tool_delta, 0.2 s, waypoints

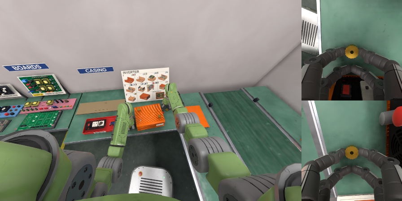R 147 771 519, 0 100 0, -100 0 -6, 19, tips 18 -17 146, 18 18 146, -18 6 142, -18 -6 142. L -158 771 341, 0 100 0, -24 0 97, 19, tips 18 17 146, 18 -17 146, -18 -7 142, -18 5 142. Base. Head 7 52. Camera 1605, 0 79 62, 100 0 0

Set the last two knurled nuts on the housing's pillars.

R500500492500500500485t500513495i500481493m500493497r500508497 L500500492500500500485t500486495i500520492m500508497r500493497 B500500500
